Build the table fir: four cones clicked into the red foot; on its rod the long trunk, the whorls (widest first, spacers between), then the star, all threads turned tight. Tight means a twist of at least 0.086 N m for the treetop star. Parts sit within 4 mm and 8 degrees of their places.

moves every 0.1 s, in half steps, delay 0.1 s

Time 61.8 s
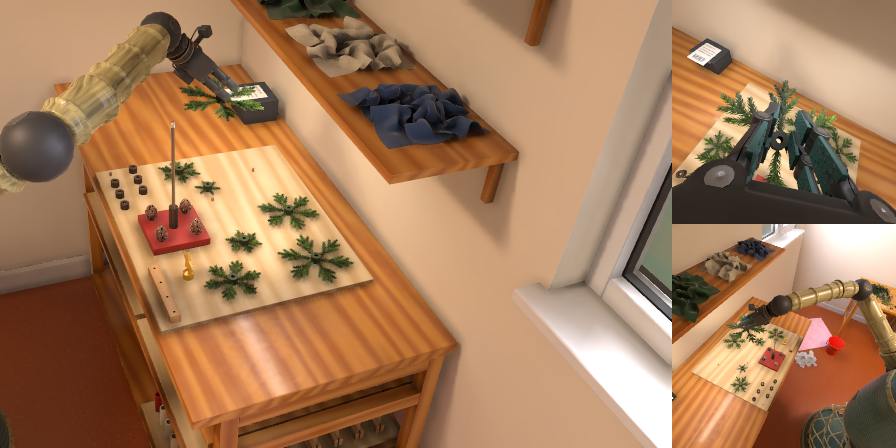C537 R462723668554571545565499424023e405685527

R429464405502486501500e480488384
R421484402500484500500e478498380
R419502405500484500500e478508382
R422510413499486502500e478512392
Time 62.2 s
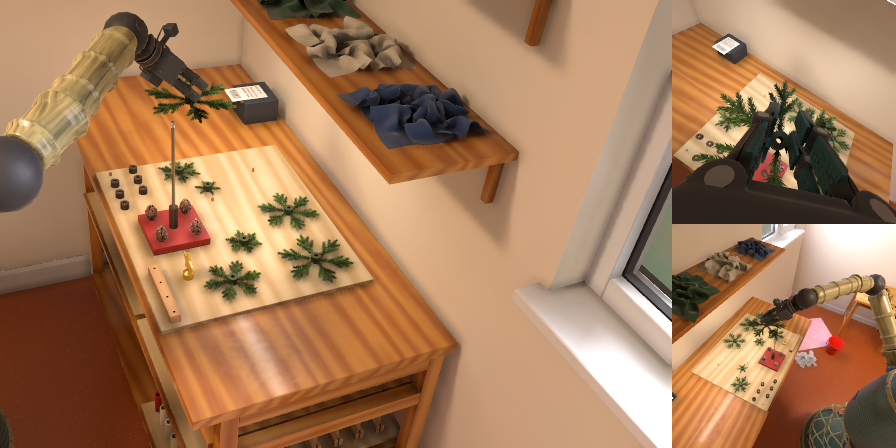C537 R446716647549570552573499432023e400682502

R436516430499490502500e480514416
R454518452500492503500
R477514477
R494506492499498502500
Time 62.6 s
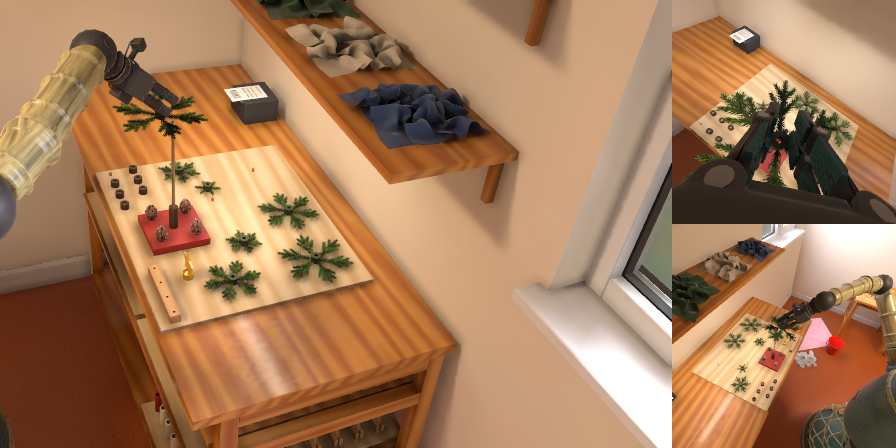C537 R434719633545570555578500437023e396685483

hold
hold
R516502512
R531504519
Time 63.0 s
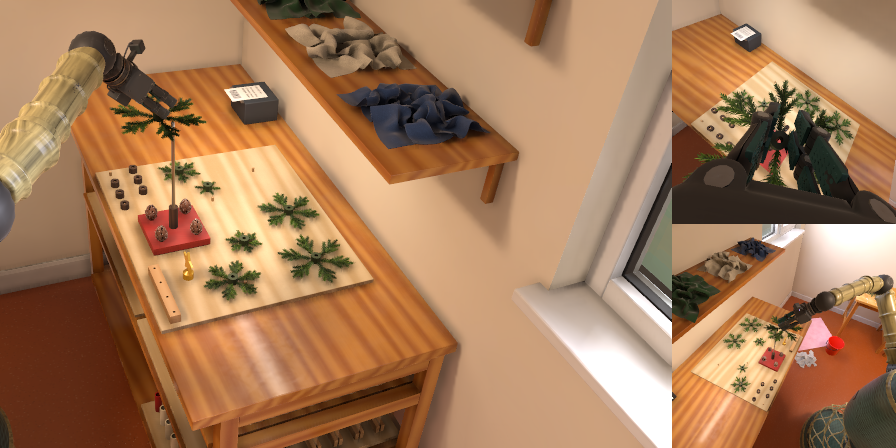C537 R434719633545571555578500437023e396685482

R532510521
R525510514e514510515
R513508506e509510508
R506510502e506508502
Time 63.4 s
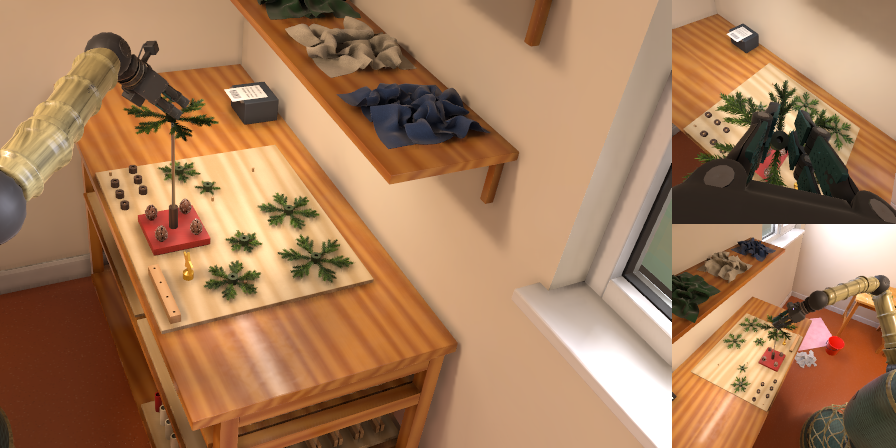C537 R441721636544571555578500437023e398687486

R502512501
R499512502
R499510502
hold
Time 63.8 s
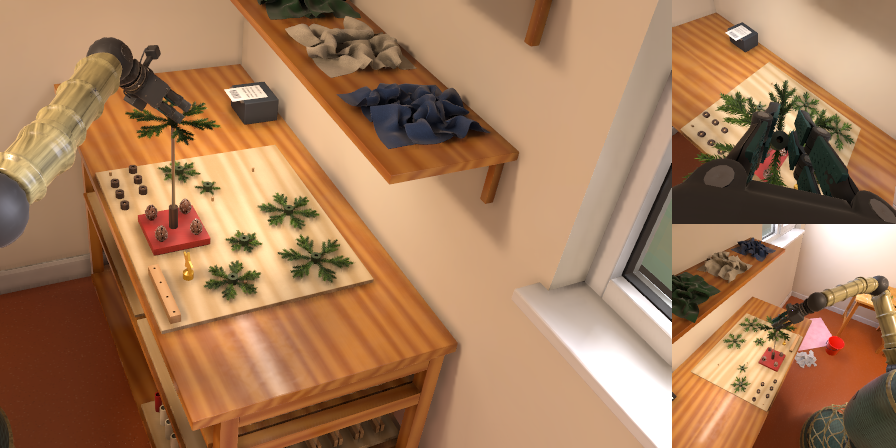C537 R441724637545571555578500437023e399688486

hold
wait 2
R500530500
R500564500e513520498
R500588500e518532497
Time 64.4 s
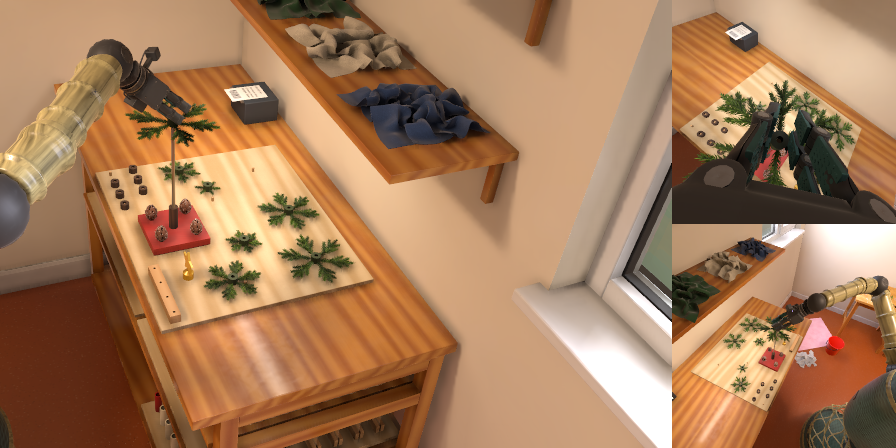C537 R441726637545571555578500437023e400688486

R500594500e520534499
R499598502e520536502
R497598500e521538503
R498600499e523540504
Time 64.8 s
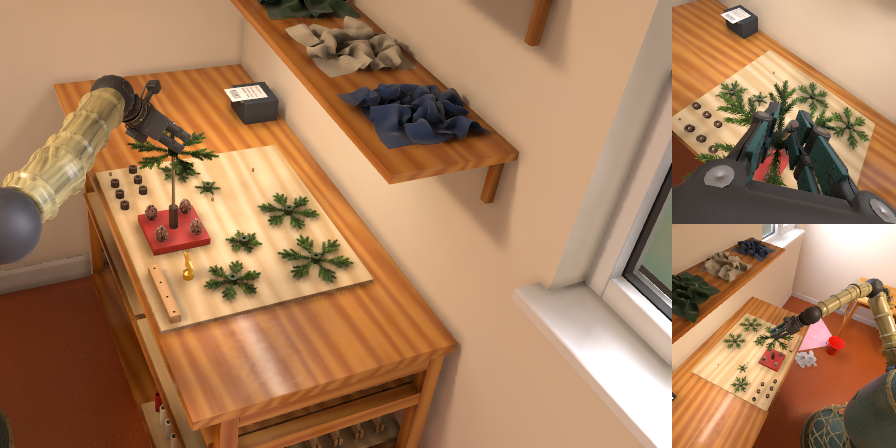C537 R441746637545571555578500437023e404695486

R500598500e523542507
R500596500e523546507
R497594500e523548507
R497580500e520542507
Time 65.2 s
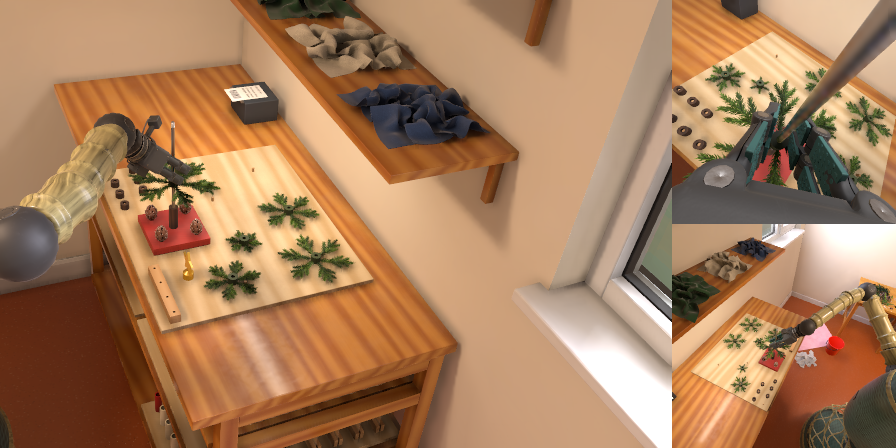C537 R441768637545571555578500437023e409705487

R498564499e515534508
R498534499
hold
hold
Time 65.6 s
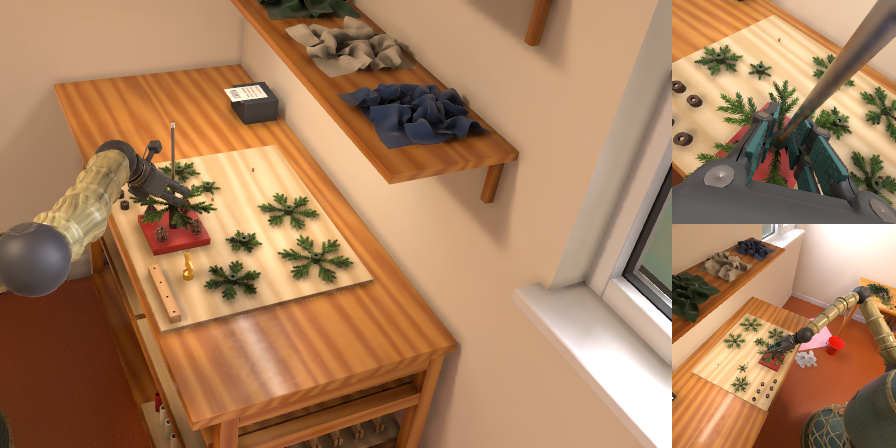C537 R441781637545570555578500437023e412712488

R499502502499500502515
hold
hold
hold
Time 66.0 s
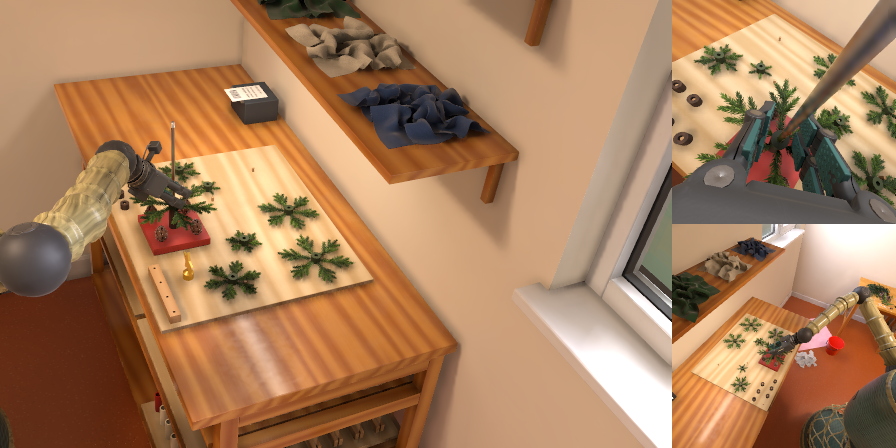C537 R441782637544571555578500437038e412712488

hold
hold
R485474481
R466450462500500500497e475472456
R453448459e473474455
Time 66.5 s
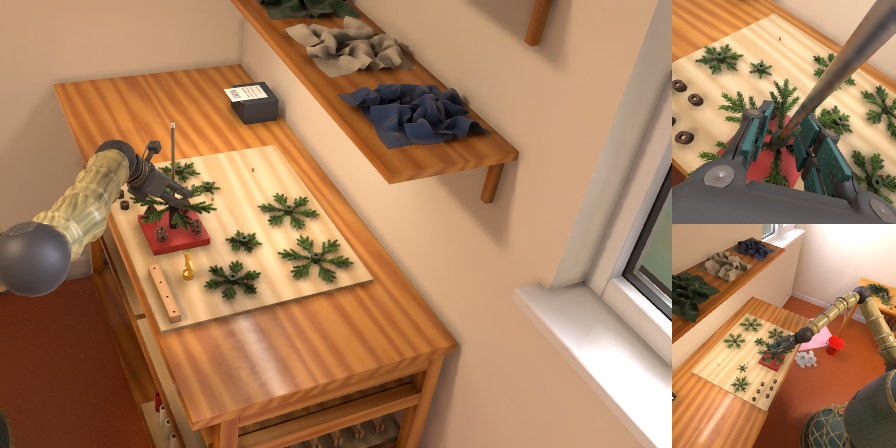C537 R440780635544571555578500437038e411711487

R444466472500502500500e480478472
R423494496500504500500e493484502
R398516519499504502500e508488536
R388526540e520490565
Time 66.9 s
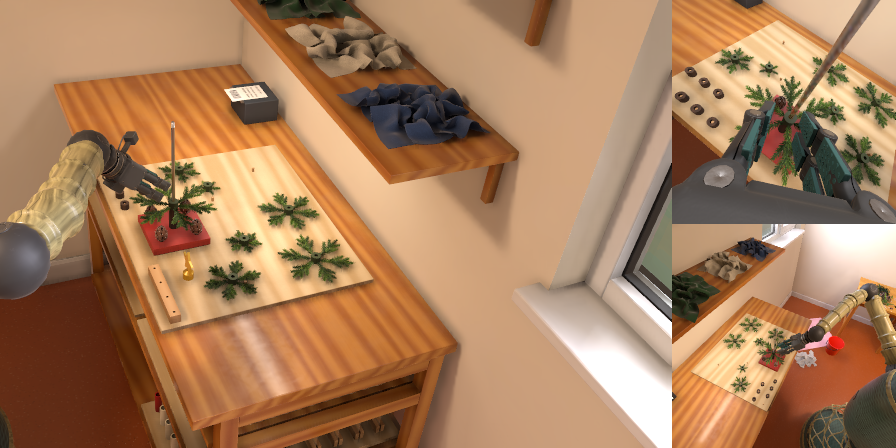C537 R427772629545570555577500436035e407706481

R394528554e524492585
R413540565500498500500e529504600
R442552572500496500500e531520604
R484566579e533538598
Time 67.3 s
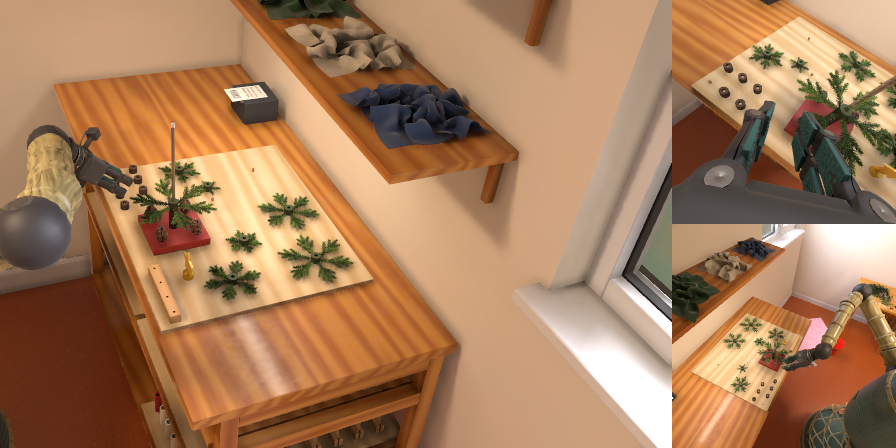C537 R405779640546571554576500436035e412705498

R516576578500498500500e533556590
R524574561e527558566
R521558537e518546537
R511532515
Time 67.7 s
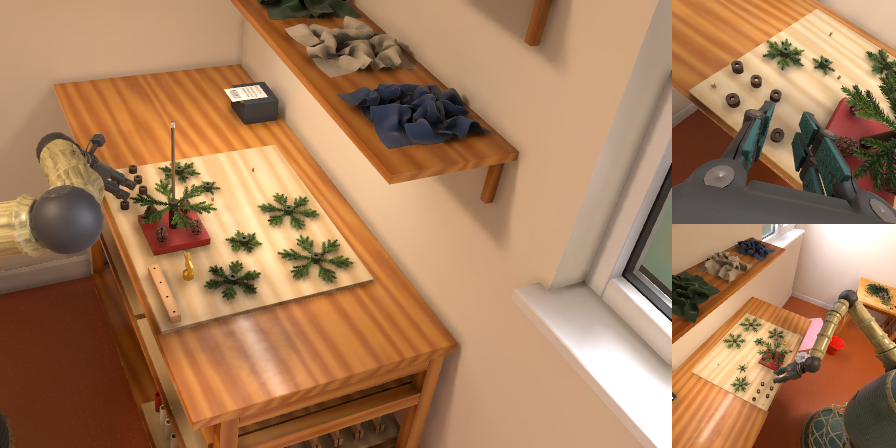C537 R405795656545571554577500437035e418715517

hold
R500500500
hold
R500500500500498500500
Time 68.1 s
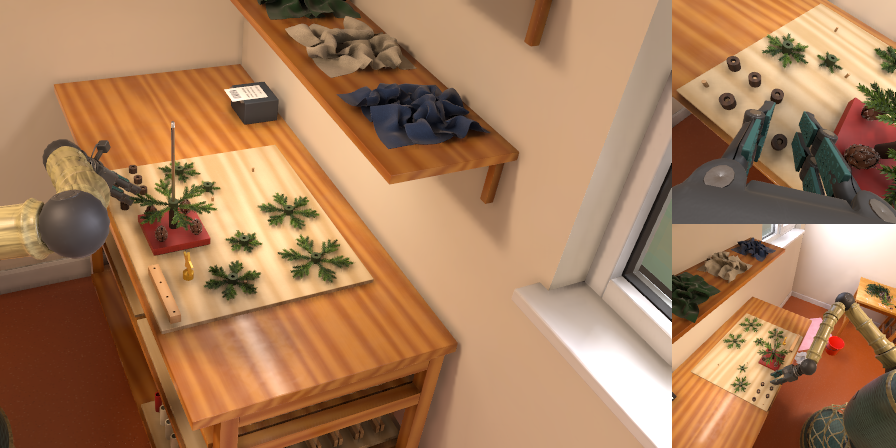C537 R407799658545571555577500437035e419718520

R501504498
R503508497
R504510498
R503512500
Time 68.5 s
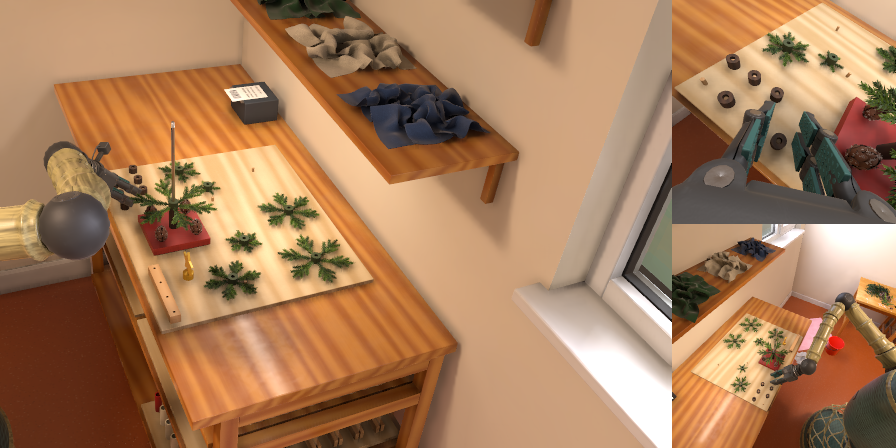C537 R407800657544571555578500437035e420718519

R500512500
R497510500
R499510502
R500508500
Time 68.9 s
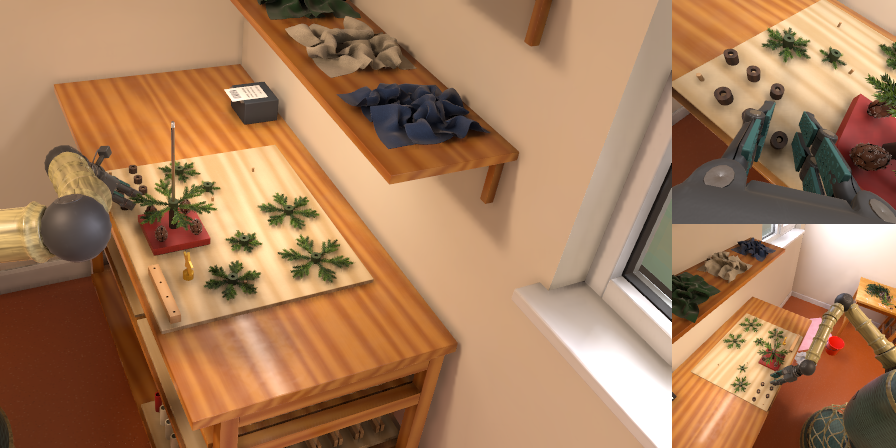C537 R407802657544571555578500437035e420720519

R500504500
hold
hold
R500500500500500500465
hold
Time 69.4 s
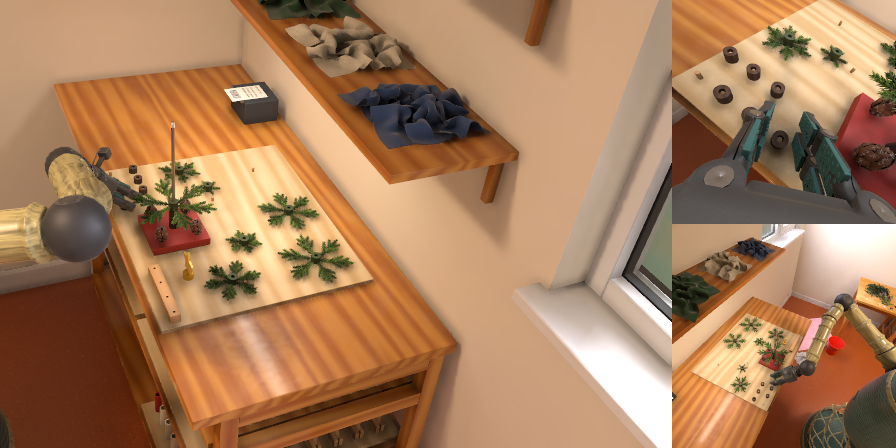C537 R407803657544571555578500437035e420721520

hold
hold
hold
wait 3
R500466500e494484495
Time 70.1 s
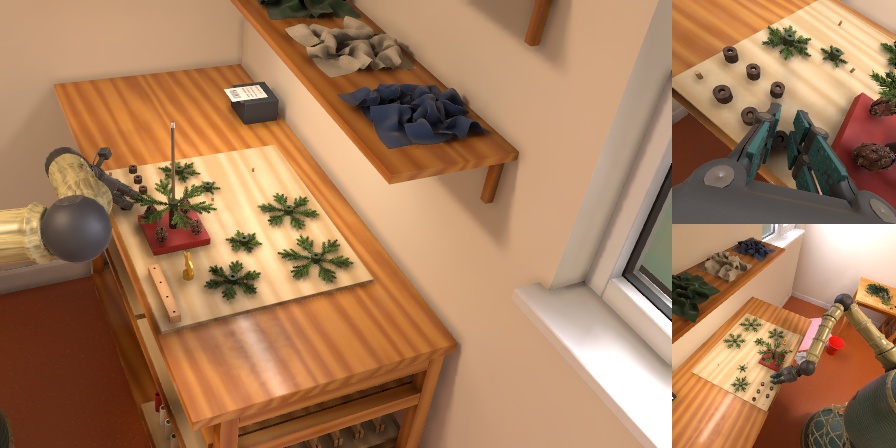C537 R407803657544571555578500437020e420721520

R503432497500502500500e486458485
R511404491500508500500e477434477
R520392483500512500500e471426472
R527388476500516500500e468426467
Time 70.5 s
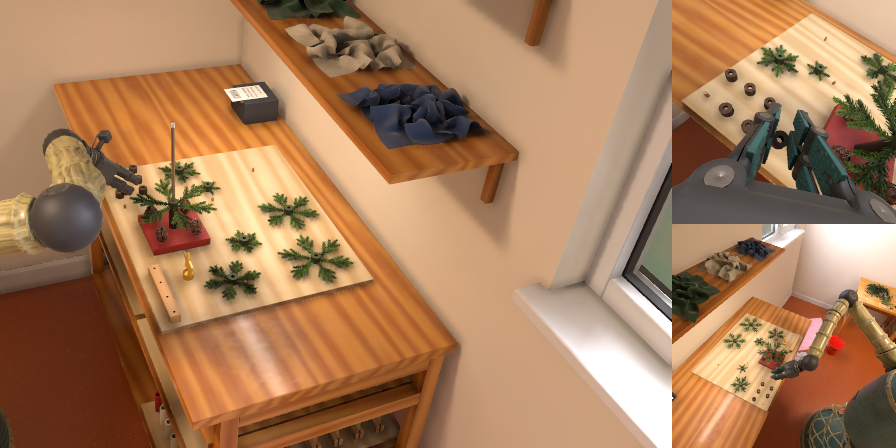C537 R409788656546571554576500435020e418713517

R532388472500518500500e467430465
R534388471500520500500e465436467
R534388471500520500500e464440471
R531388471498518499500e463442473
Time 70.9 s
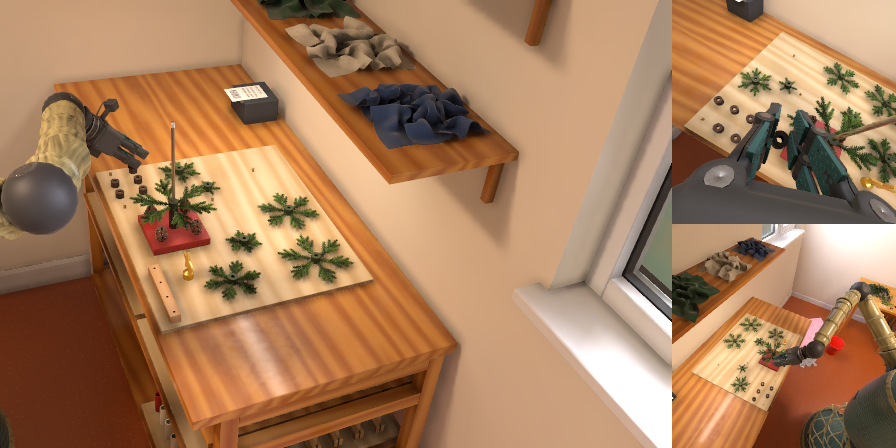C537 R416763650553571547566501425020e410698509

R529388473498518499500e465446477
R531390471500520500500e466450478
R538392469500520500500e466454478
R546400469500518500500e470464479
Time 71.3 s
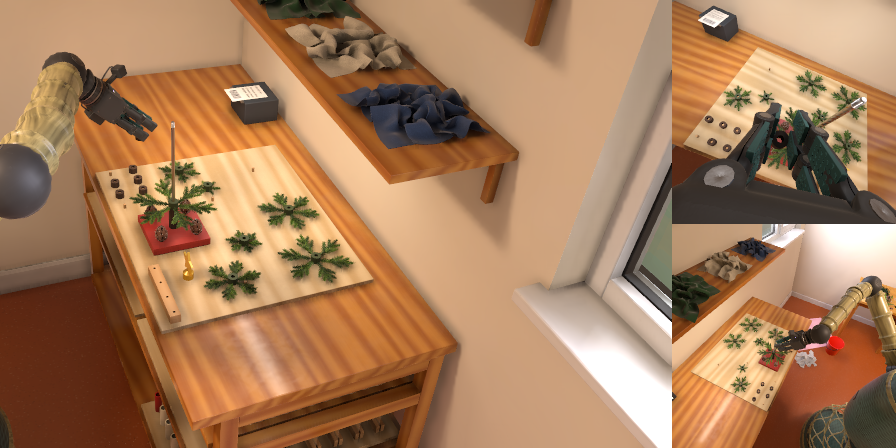C537 R422739643559571539555500417020e403686502

R553412467498516499500e475474480
R548436473498514499500e483482485
R536460481500510500500
R519480490
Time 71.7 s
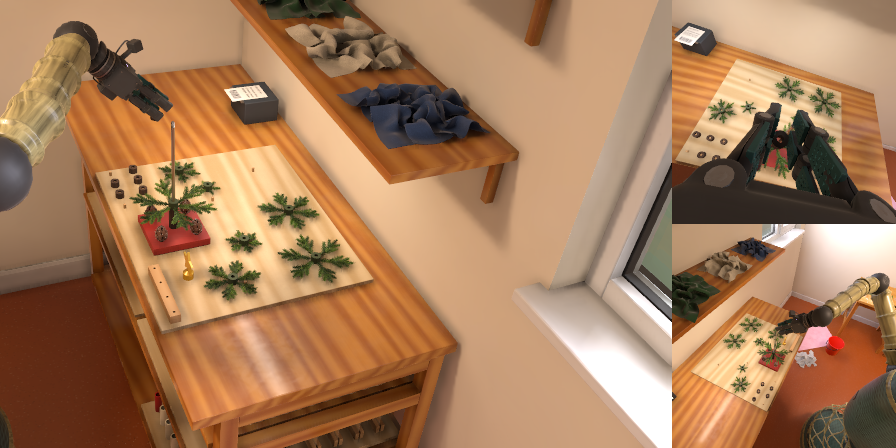C537 R432723637563571532546500411020e398680498

hold
hold
hold
hold
R517500502
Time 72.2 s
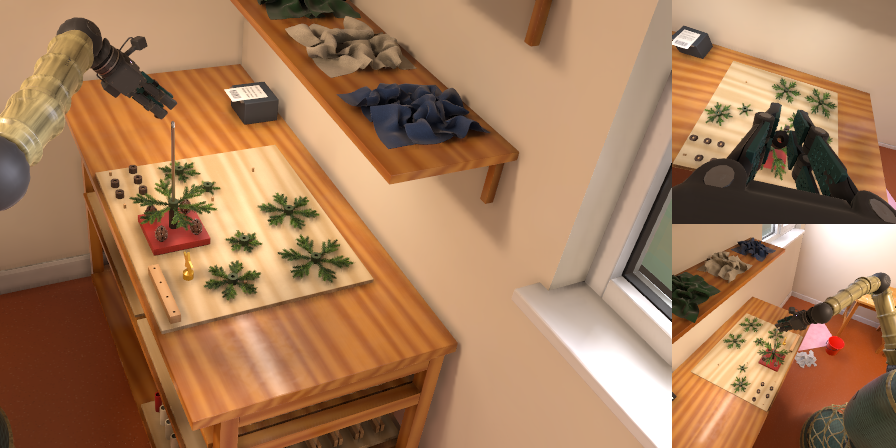C537 R434721636563571532545500410020e397679497

R533502502500502500500
R534508503e510512506
R526510504e510514504
R514510502e507510501
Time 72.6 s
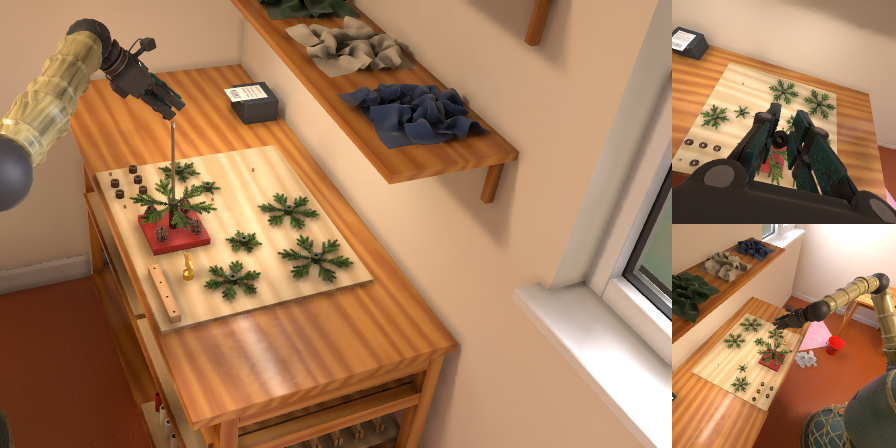C537 R439722636563571531544500410020e398681498

R506510500
R500512500
R500514500
R500510500
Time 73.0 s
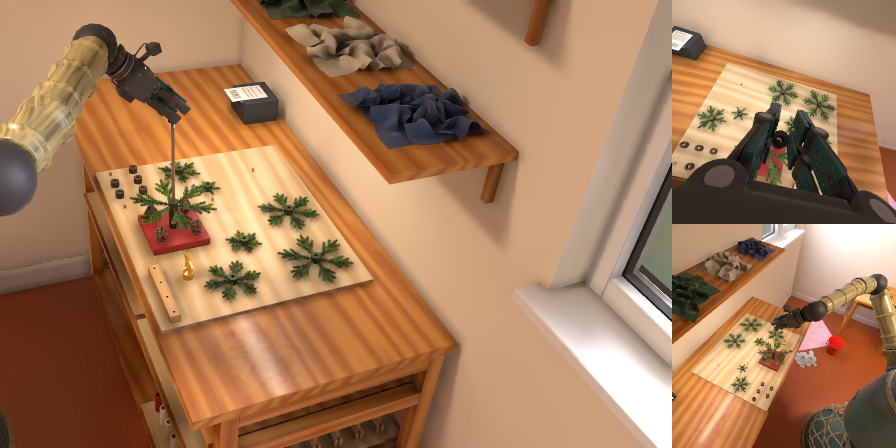C537 R441724636563571531544500410020e399682498

hold
hold
hold
hold
R499528502
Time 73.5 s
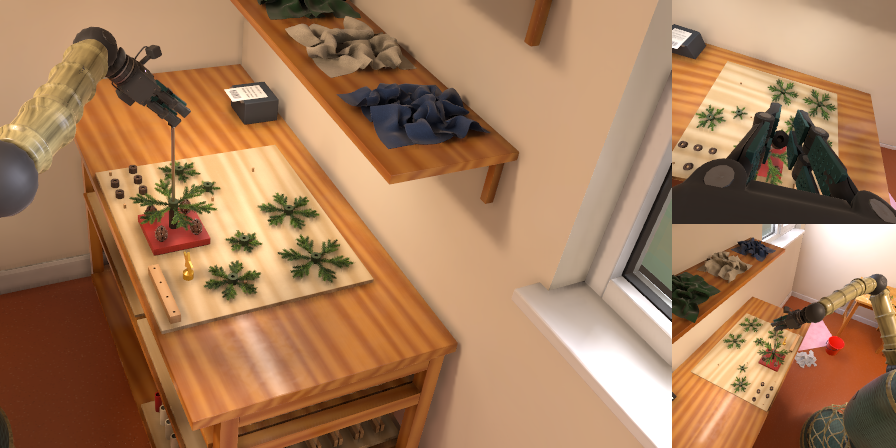C537 R441725636563571531544500410020e399682498

R499558502e516522500
R500580500e523532501
R500590500e523534504
R499590502e522536506
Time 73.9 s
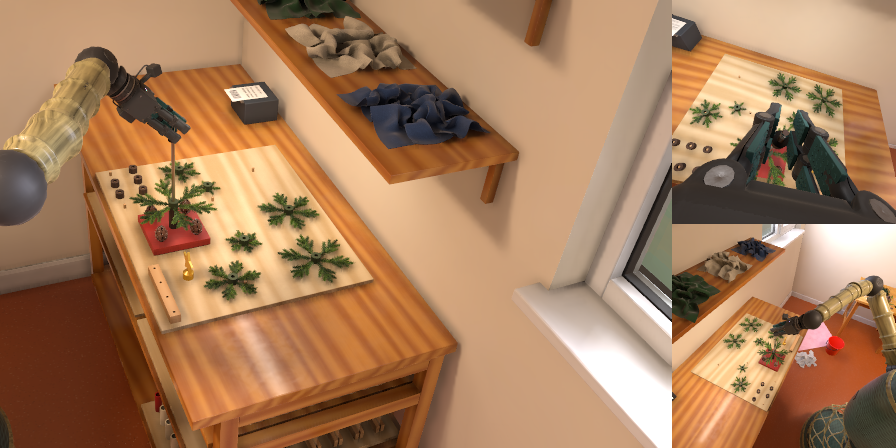C537 R442739636563571531544500410020e402686499

R499590502e523538507
R500592500e525538508
R497592500e523538510
R497592500e522540511
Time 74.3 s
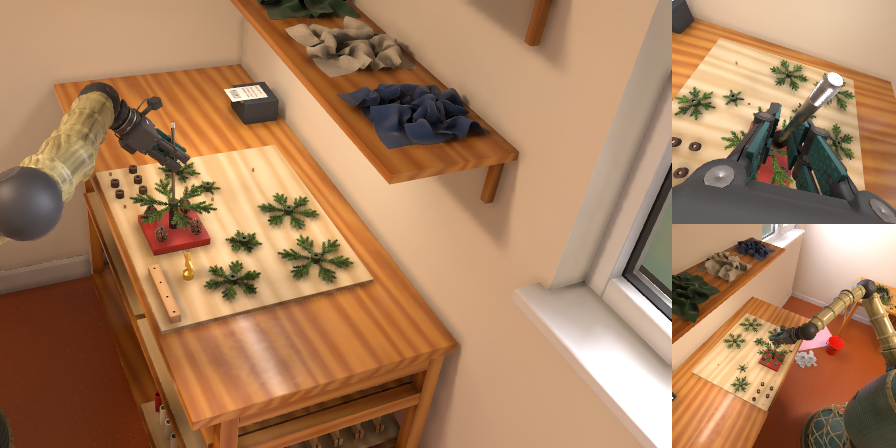C537 R442758636563571531544500410020e407694500

R498588499e522542511
R500574500e519536512
R499554502e515528508
R497530500
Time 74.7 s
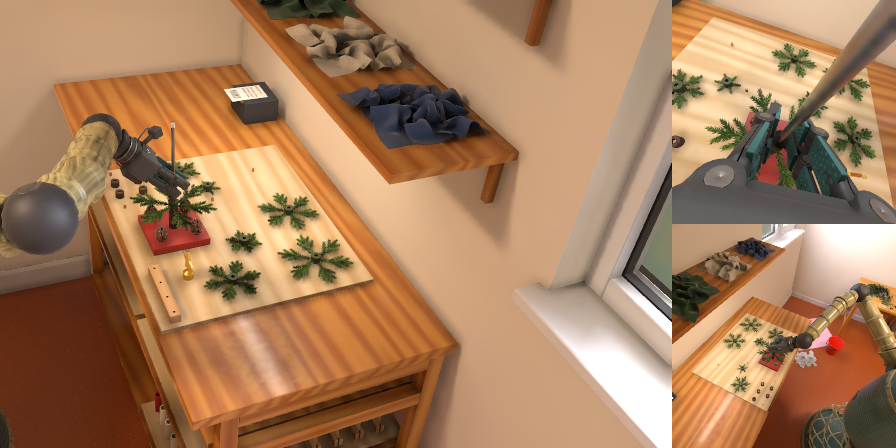C537 R442776636564571531544500410020e412703503

hold
hold
hold
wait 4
R499500502500500500516
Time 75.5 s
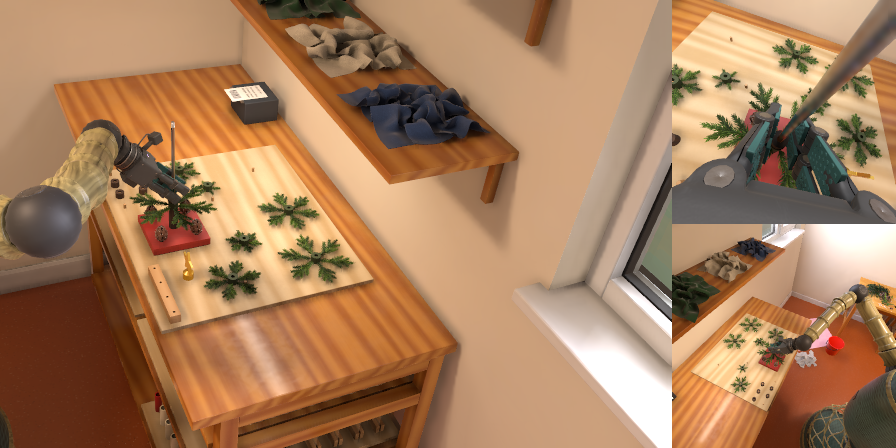C537 R442778636563571531544500410020e413705503

hold
hold
hold
hold
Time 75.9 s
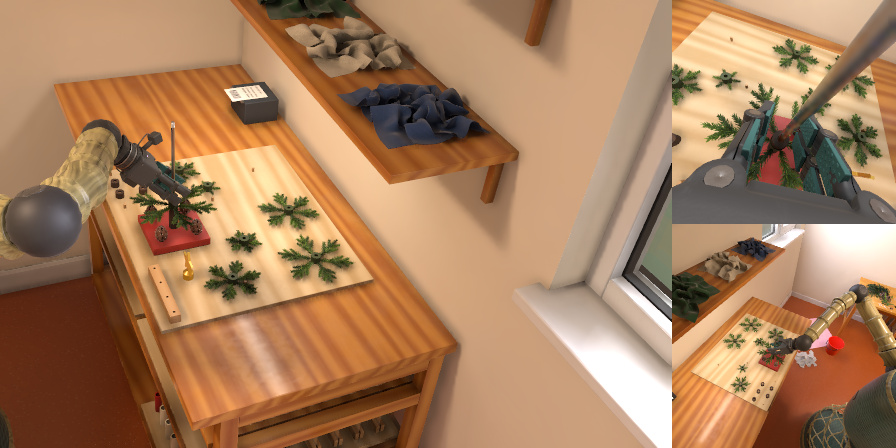C537 R441778636563571531544500410036e413705503

hold
R477474490
R456450477500500500503e480468474
R448444465e476468460
R457462455e477476453
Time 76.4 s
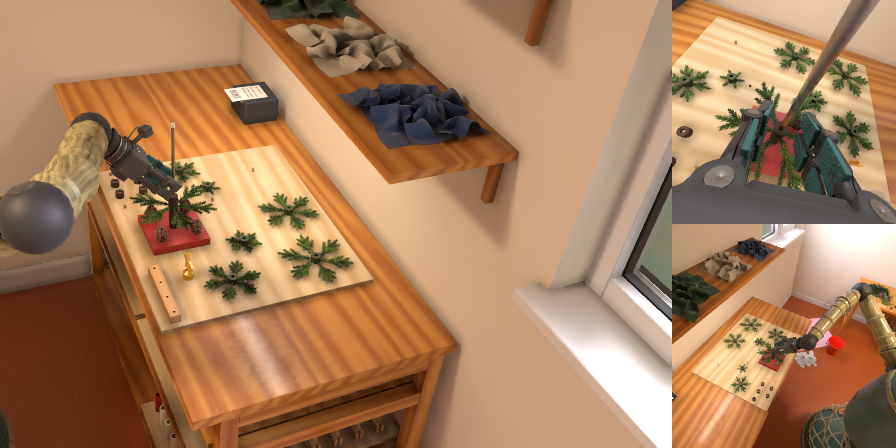C537 R435772633564571531544500410039e411701501

R484486446e481492446
R516506439500504500500e488510441
R561520449500510500500e497522460
R596528467499516502500e509528484
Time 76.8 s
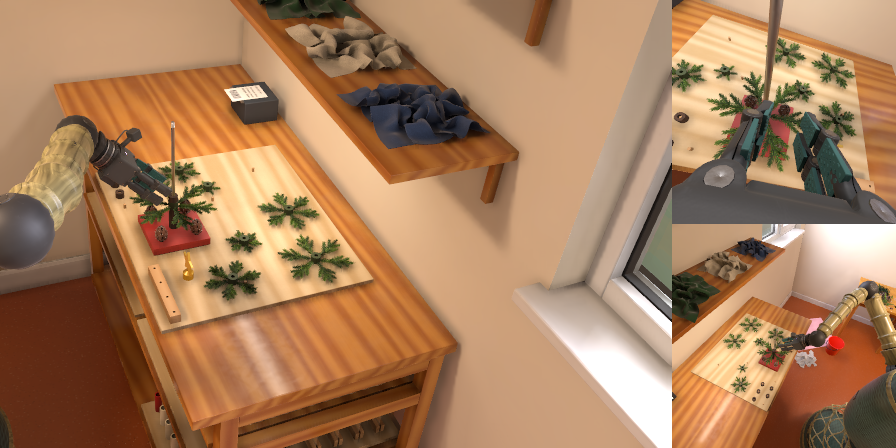C537 R435769621564570530542500409039e407699489

R614530486499518502500e515526508
R620528494498518499500e520528523
R620528499498518499500e522528533
R621530505500518500500e524530540
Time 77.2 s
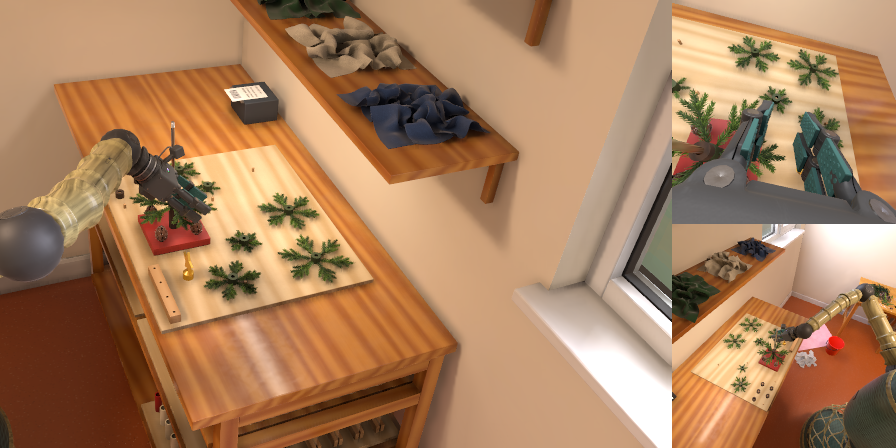C537 R460776618567571521530500405039e410705489

R621532508501518498500e526532547
R621534508500518497500e526532552
R620532509500518497500e525534557
R618532511500516497500e524538561
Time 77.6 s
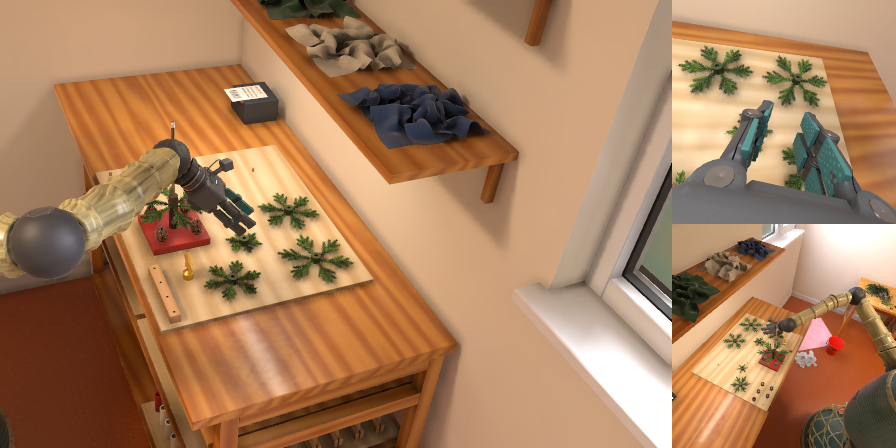C537 R486783620569571512517500401039e415712499

R620534509500516497500e523540565
R620532509500518497500e520540571
R618532508500518497500e520546577
R610534509501518498500e518550577
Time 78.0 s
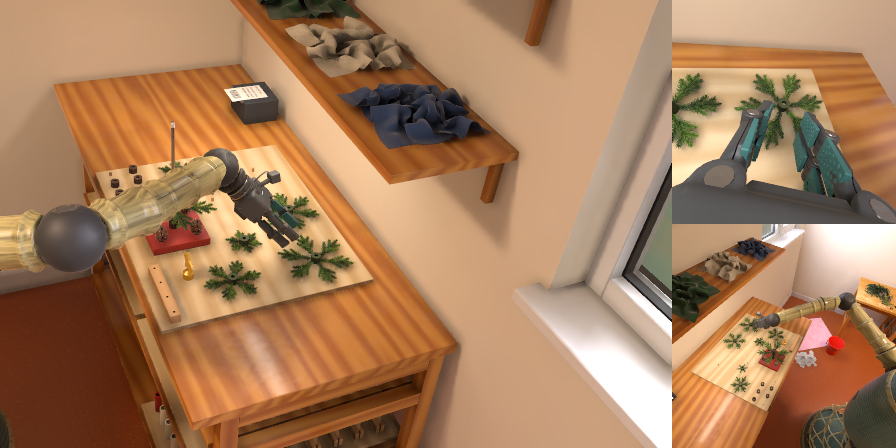C537 R512790622570571502504500400039e420720513

R587536507501514498500e513548564
R560534505500508497500
R530520502500504497500
hold
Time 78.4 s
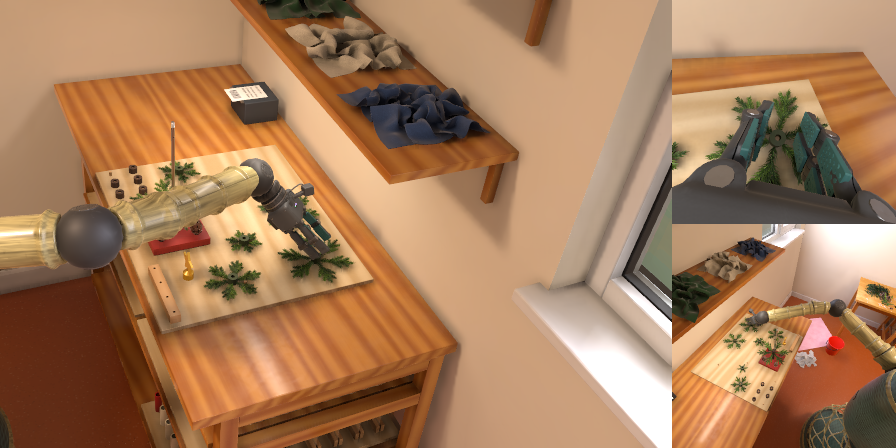C537 R529798623570571496495500400039e423730527

hold
hold
hold
R499504502
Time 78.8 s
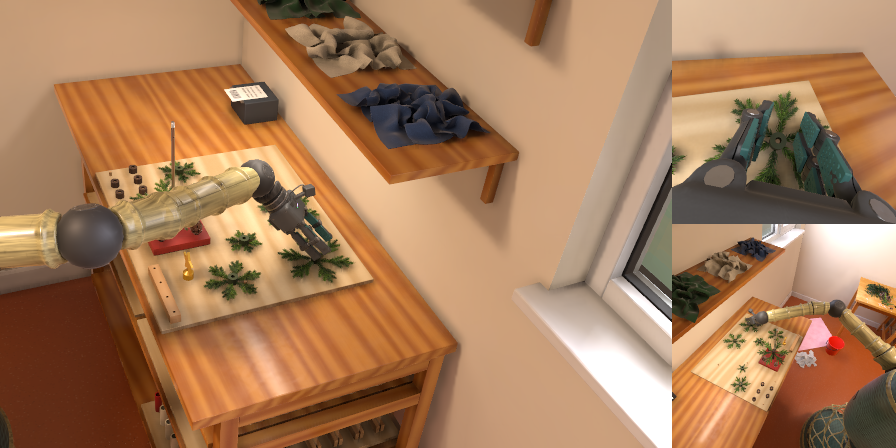C537 R530798623570571496495500400039e423731528

R500508500
R500512500
R500512500
R500510500
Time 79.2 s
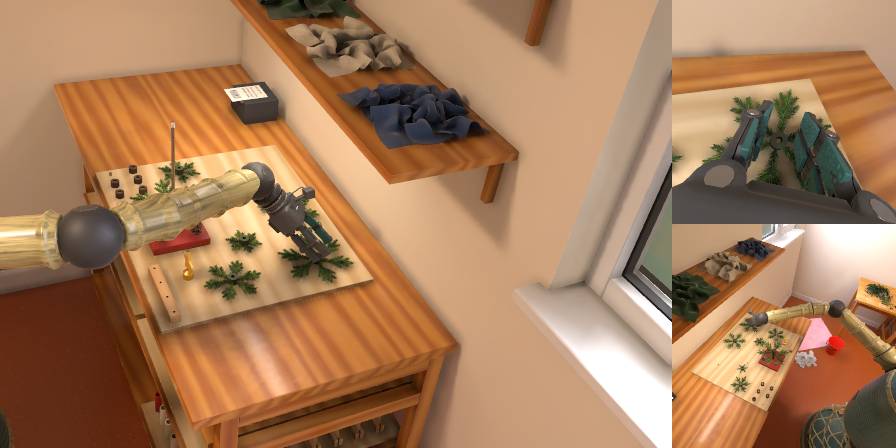C537 R530800623570571496495500400039e423732528

R500510500
R500510500
hold
R499500502
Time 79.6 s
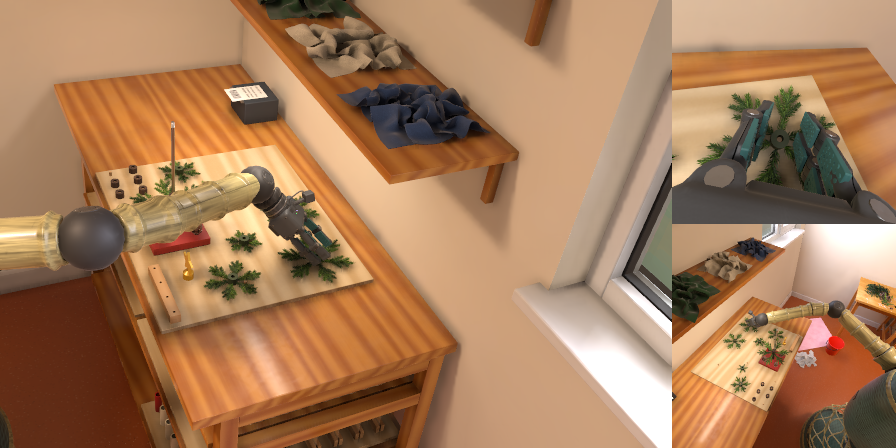C537 R530802623570571496495500400039e423733529

hold
hold
R500500500501500498461
hold
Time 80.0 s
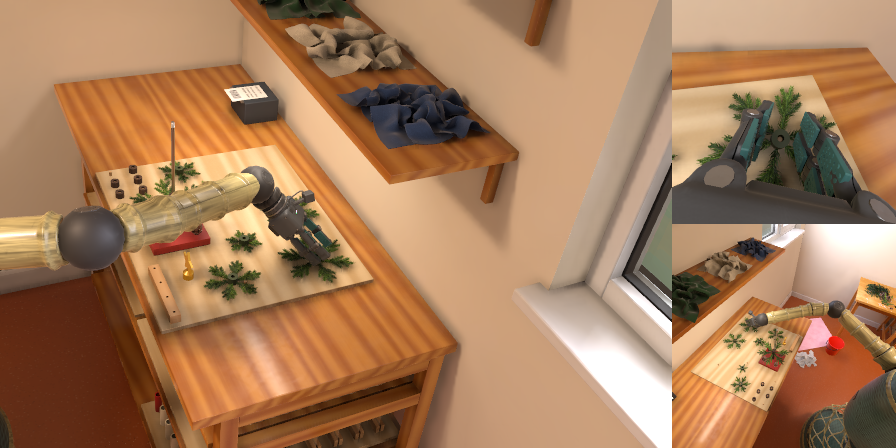C537 R530802623571571496495500400039e423733529

hold
hold
hold
hold
R497462500e500488497
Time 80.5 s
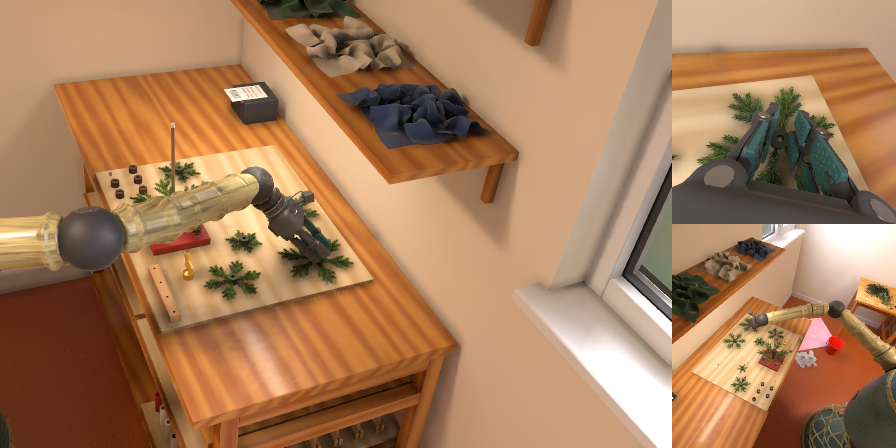C537 R530802623571570497495501400022e423733529

R492424503e494468489
R470396503499496502500e489446477
R448392508499490502500e484432464
R433394510500488503500e480430459
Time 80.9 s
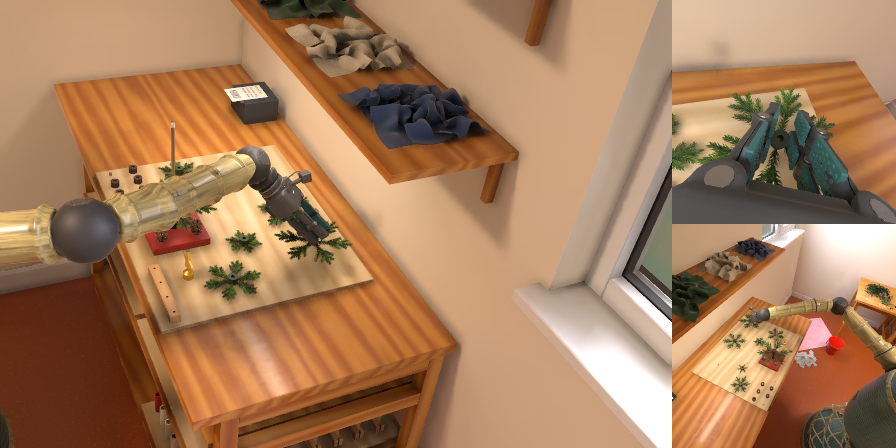C537 R525785624571570498497500400022e422726526

R423398512500486503500e479434457
R419400514500486503500e476436458
R420400512499486502500e475440462
R419400514500486503500e475444465
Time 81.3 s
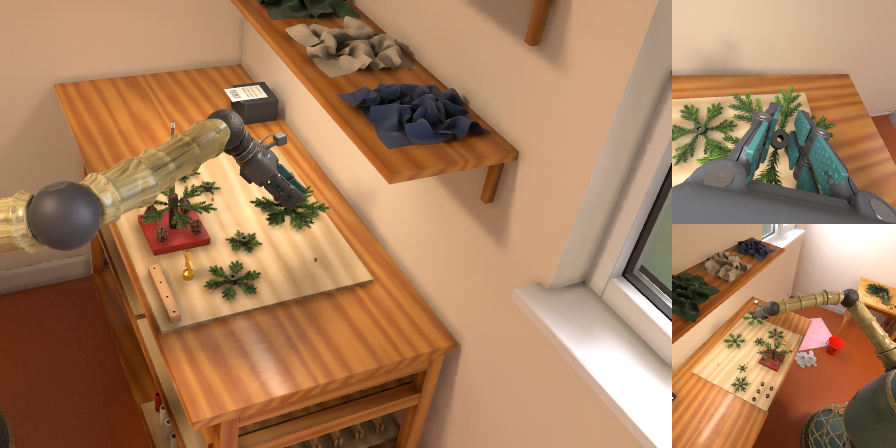C537 R509763626570571506507500400022e417711516

R420400512499486504500e472446468
R420398512500486503500e471446472
R420400512499486502500e471448475
R417400512499486502500e470450476
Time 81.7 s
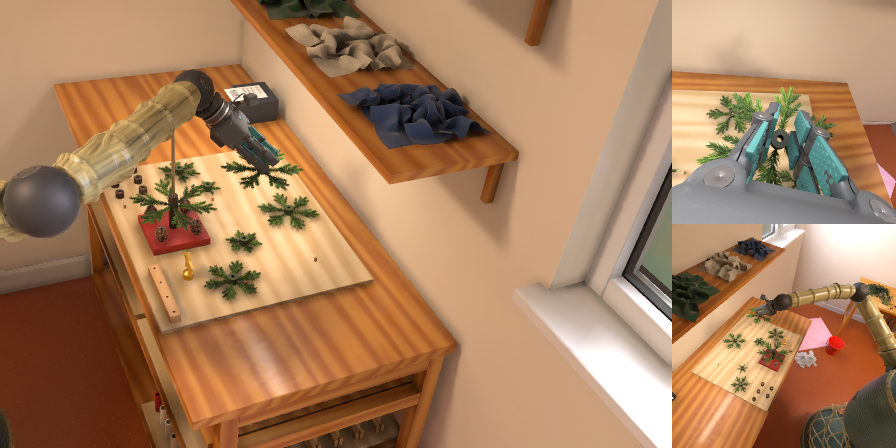C537 R491741628569572513518500402022e411699509

R414406513499486504500e470454479
R405416515500484503500e472458478
R396426515500484503500e471460475
R386450517500484500500e473466476
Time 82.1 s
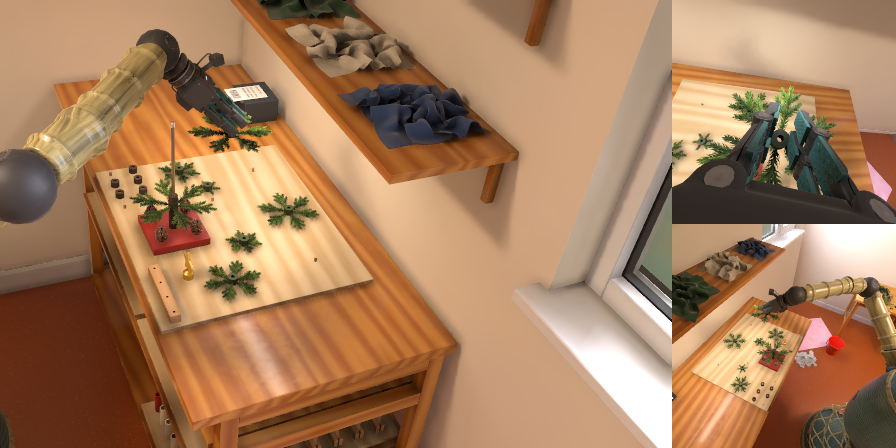C537 R471722631566572520529500404022e405689503

R379472519500482500500e476472479
R377492519501482498500e480478480
R381508518501484498500e485482484
R405516515501488498500e491490492
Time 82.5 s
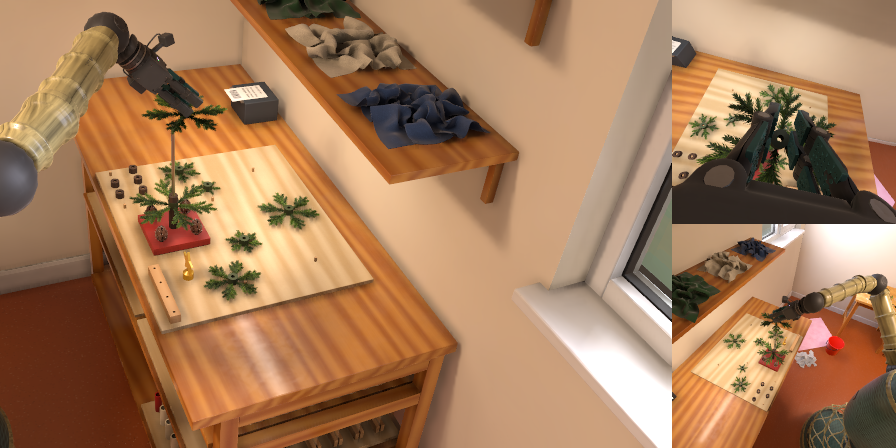C537 R445717634565571529541500409022e399682498

R434520511500492500500e497496497
R466516508
R489508504
hold
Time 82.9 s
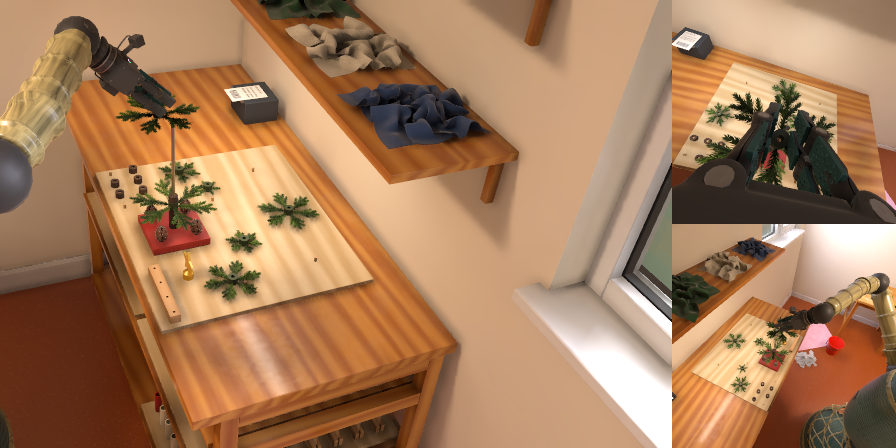C537 R433720636564570532545500411022e398680497

hold
R518500500
R536502502
R536508502e510516501
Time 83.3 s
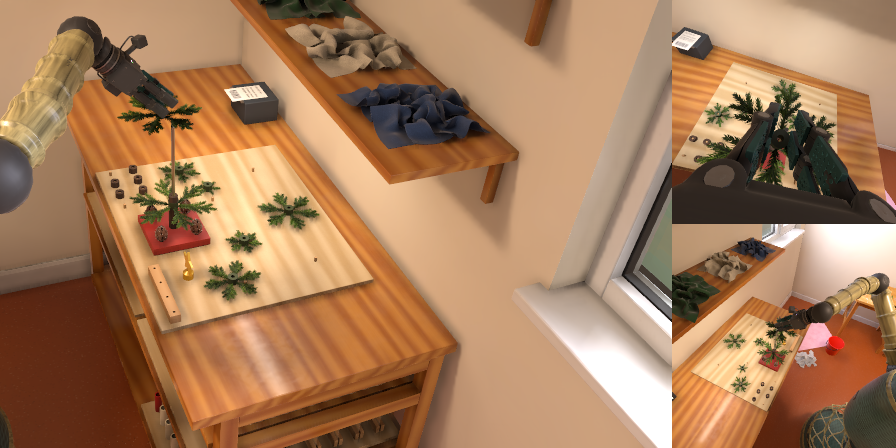C537 R436720636563570532545500411022e398681497

R527510503
R516508500
R506508500
R500512500
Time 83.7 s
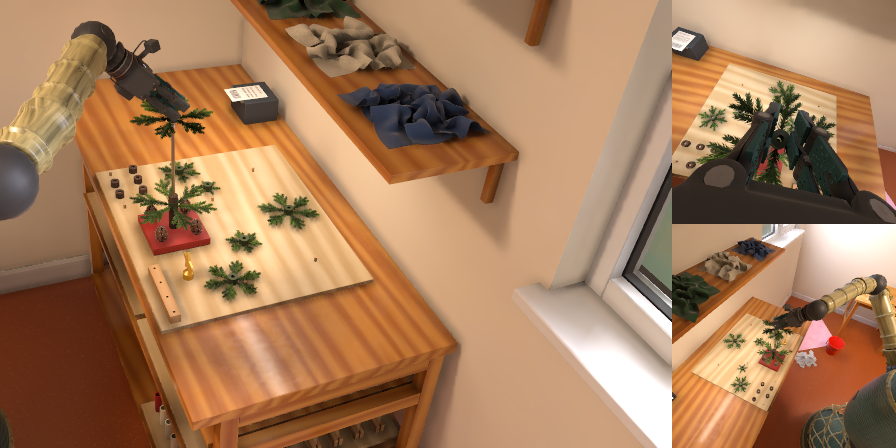C537 R441722636563571532545500411022e400683498

R499512502
R499508502
hold
hold
